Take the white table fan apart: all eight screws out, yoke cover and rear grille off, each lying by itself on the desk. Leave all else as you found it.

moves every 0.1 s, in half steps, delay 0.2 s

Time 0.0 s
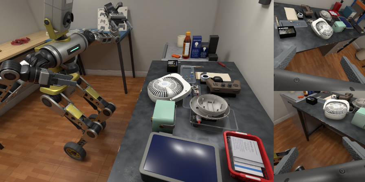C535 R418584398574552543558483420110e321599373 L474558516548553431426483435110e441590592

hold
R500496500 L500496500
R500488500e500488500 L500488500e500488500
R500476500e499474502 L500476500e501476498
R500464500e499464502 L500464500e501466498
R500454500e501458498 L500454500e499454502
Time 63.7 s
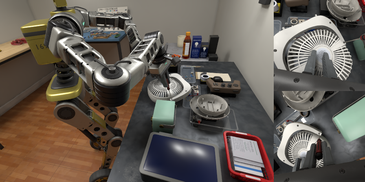C535 R526597395527596507445521419014e480549326 L528610423558573465448500414016e476545507

R498510499470394493500
R498510499470398493500
R501510498481434498500
hold
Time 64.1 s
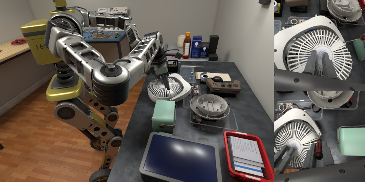C535 R525597394528596507504506400014e480548325 L528610423558573465448500414016e476545507

hold
R500510500
R500510500497494500500
R500510500488456499500
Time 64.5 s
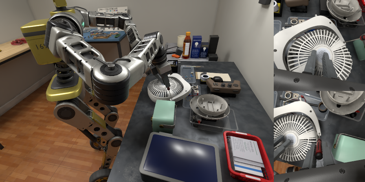C535 R525597394527596507523500403014e480547325 L528610423558573465448500414016e476545507

R501510498477418497500
R503510500471398495500
R503510500469394494500
R503510500471394495500e504486501
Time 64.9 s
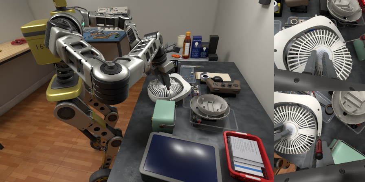C535 R525597394528596507559488420014e480547325 L528610423558573465448500414016e476545507

R503510500471394495500
R503510500471392495500
R503510500469392494500
R502510501469394494500
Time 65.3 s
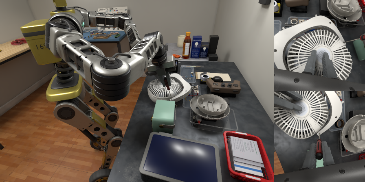C535 R526597394528596506596473489014e481544325 L528610423558573465448500414016e476545507

R502510501469394494500
R503510500471392495500
R503510500471392495500
R502510501471394495500
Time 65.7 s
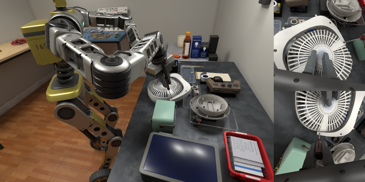C535 R526597394528596506572475565014e481543325 L528610423558573465448500414016e476545507

R502510501469394494500e504488501
R502510501469392494500
R502510501469392494500
R500508503469394494500
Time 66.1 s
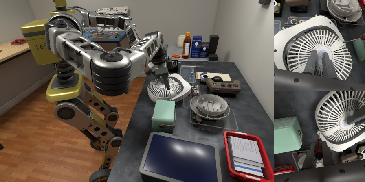C535 R526597394528596507502492600014e482541325 L528610423558573465448500414016e476545507

R502506501474408495500
R501502498496484502500
R502498497520566507500
R501498498531608509500
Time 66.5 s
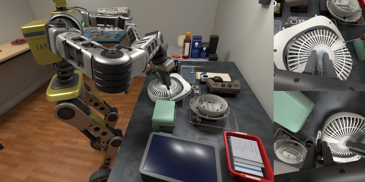C535 R526597395527596506440512579014e482539325 L528610423558573465448500414016e476545507

R503500500531616509500
R503500500531616509500e500504500
R501502498534616508500
R501502498534616508500
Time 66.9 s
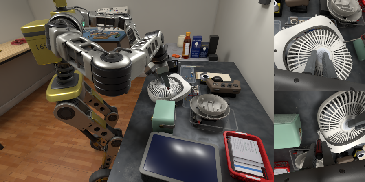C535 R526596394527596506513490599014e482541325 L528610423558573465448500414016e476545507

R501502498533616510500
R501502498531616509500
R500502500531616509500
R500502500532616507500e498504499
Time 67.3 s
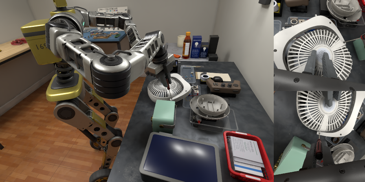C535 R526596394526596507583474550014e481542325 L528610423558573465448500414016e476545507

R500502500534618508500
R500502500533618510500
R500502500533616510500
R502502501531616509500
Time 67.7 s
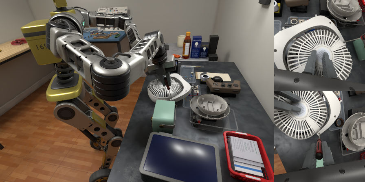C535 R526596394527596507590477463014e481544325 L528610423558573465448500414016e476545507

R502502501531616509500
R502502501531616509500e500504500
R501502498532616507500
R502500501532616507500
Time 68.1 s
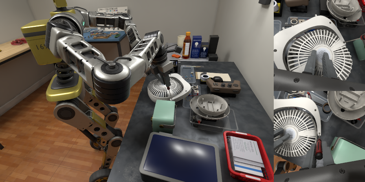C535 R525596394526596506531498405014e481547325 L528610423558573465448500414016e476545507

R502502501533618510500
R502502501533618510500
R503502500534616508500
R503502500532616507500
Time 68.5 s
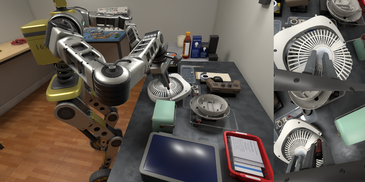C535 R526596395527596506447520418014e480549326 L528610423558573465448500414016e476545507

R503504500530608507500
R502508501520568507500e500504503
R502512501508526503500
R500512500
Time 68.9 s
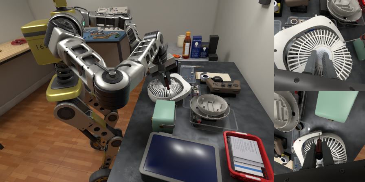C535 R526597395527596507405528485014e480552326 L528610423558573465448500414016e476545507

hold
hold
R500512500486450499500
R500512500472402497500
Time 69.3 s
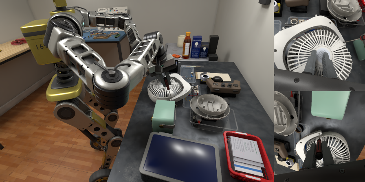C535 R526597395528596507405528491014e480552326 L528610423558573465448500414016e476545507

R501512498466384495500
R501512498466382495500
R501512498466380495500
R501512498466380495500
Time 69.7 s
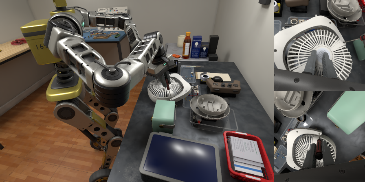C535 R525597395528596506432524430014e480550326 L528610423558573465448500414016e476545507

R501512498466382495500
R501512498468382493500e501484496
R501512498466380495500
R501510498466380495500
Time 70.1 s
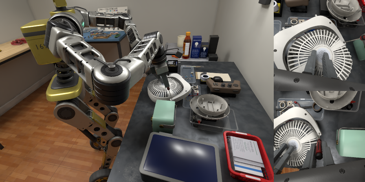C535 R525597394528596506511503401014e480548326 L528610423558573465448500414016e476545507

R501510498466380495500
R501510498466380495500
R503510500466380495500
R503510500466380495500
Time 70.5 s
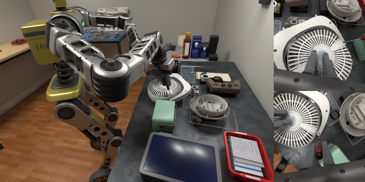C535 R525597394528596506581480446014e481545325 L528610423558573465448500414016e476545507

R503510500466380495500
R503510500466380495500e504486501
R503510500466380495500
R502512501468382493500
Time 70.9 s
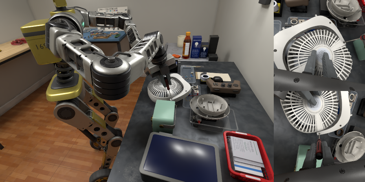C535 R526597394528596506594472521014e481544325 L528610423558573465448500414016e476545507

R502512501468382493500
R502512501466380495500
R502510501466380495500
R502510501466380495500
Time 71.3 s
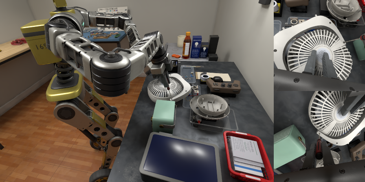C535 R526597394528596507532484593014e481541325 L528610423558573465448500414016e476545507

R500508500466380495500
R500506500471396495500e503486500
R500502500493476500500
R503498500518562506500
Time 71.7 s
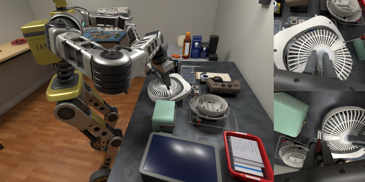C535 R526596395527596507450508586014e482540325 L528610423558573465448500414016e476545507

R502498497530606510500
R502500497533614510500
R501502498531616509500
R501502498531616509500
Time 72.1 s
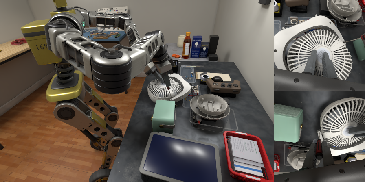C535 R526596394526596507491495600014e482539325 L528610423558573465448500414016e476545507

R503500500532616507500
R501502498532616507500
R501502498533616510500e498502499
R500502500533616510500
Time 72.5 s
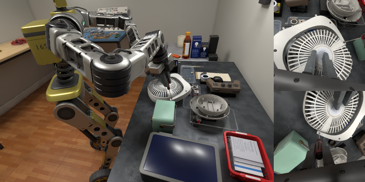C535 R526596394527596507569476568014e481542325 L528610423558573465448500414016e476545507

R500502500531618509500
R500502500532618507500
R502502501532616507500
R500502500533616510500
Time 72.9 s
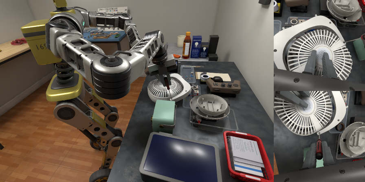C535 R526596394527596506596475485014e481543325 L528610423558573465448500414016e476545507

R500502500533616510500
R500502500531616509500e498504499
R502502501532616507500
R502502501532618507500
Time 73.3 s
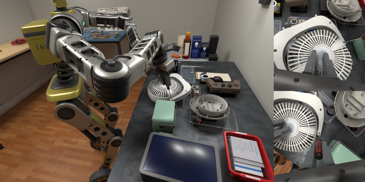C535 R525596394526596507550492414014e481546325 L528610423558573465448500414016e476545507

R502502501533618510500
R503502500533616510500
R503502500533616510500
R502500501531616509500e502508504
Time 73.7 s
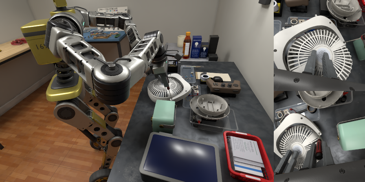C535 R525596394527596507466516407014e480547325 L528610423558573465448500414016e476545507

R503502502531616509500
R504506501530608507500
R503510500519570505500
R500510500
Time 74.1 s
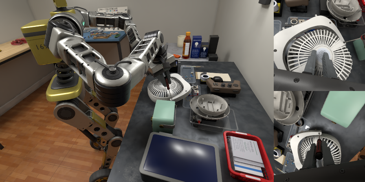C535 R526596395527596506409527469014e480550326 L528610423558573465448500414016e476545507

R500512500502504501500
hold
hold
R500512500486452499500
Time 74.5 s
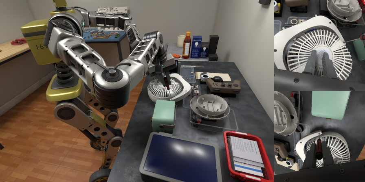C535 R526597395528596507404528491014e480551326 L528610423558573465448500414016e476545507

R500512500472404497500
R501512498466382495500
R500512497466380495500e501482496
R500512497466380495500
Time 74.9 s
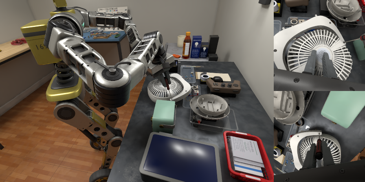C535 R525597395528596506419527448014e480550326 L528610423558573465448500414016e476545507

R501512498466382495500
R501512498466382495500
R501512498466380495500
R501512498466380495500
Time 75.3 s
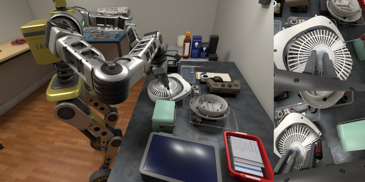C535 R525597395528596506489509401014e480547325 L528610423558573465448500414016e476545507

R501512498466380495500
R502510497466380495500
R502510497466380495500
R501510498466380495500e503488500
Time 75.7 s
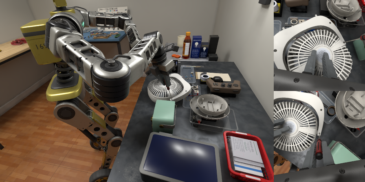C535 R525597394528596506568485428014e481545325 L528610423558573465448500414016e476545507

R503510500466380495500e502486497
R503510500466380495500e503488500
R503510500466382495500
R502512501468382493500
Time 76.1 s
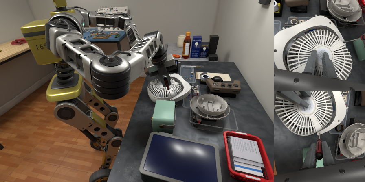C535 R526596394528596507595472510014e481543325 L528610423558573465448500414016e476545507

R502512501466380495500
R502512501466380495500
R502512501466380495500
R500512500466380495500
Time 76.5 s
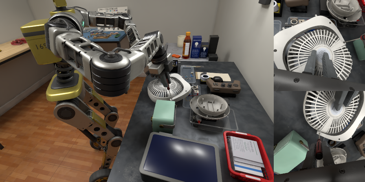C535 R526596394528596506551480584014e481541325 L528610423558573465448500414016e476545507

R500510500466380495500
R500508500466380495500e503486500
R502506501471396495500
R503502500493476500500
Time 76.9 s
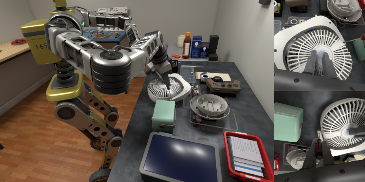C535 R526596395528596507468503595014e482540325 L528610423558573465448500414016e476545507

R501498498518562506500
R502498497530606507500
R501500498531614509500
R501502498533616510500
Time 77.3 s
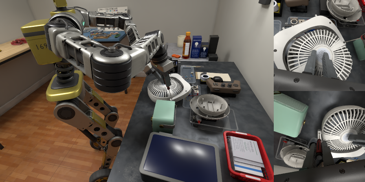C535 R526596394527596507470502595014e482539325 L528610423558573465448500414016e476545507

R501502498534616508500
R501502498532616507500e498502499
R501502498531616509500
R503500500533616510500
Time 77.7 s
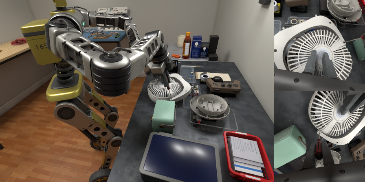C535 R526596394527596507553480583014e481541325 L528610423558573465448500414016e476545507

R500502500534616508500
R500502500532618507500
R501502498531618509500
R500502500533616510500
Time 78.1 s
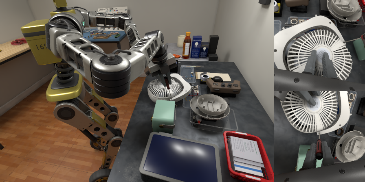C535 R526596394527596507596473508014e481542325 L528610423558573465448500414016e476545507

R500502500534616508500e497502498
R500502500532616507500
R502502501531616509500
R502504501533616510500
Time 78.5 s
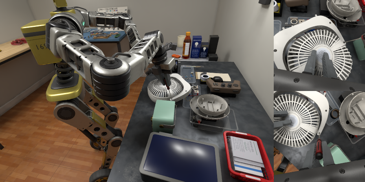C535 R525596394527596507567486427014e481544325 L528610423558573465448500414016e476545507

R503502500533618510500
R502500501532618507500
R502500501532616507500
R502502501533616510500e498506499
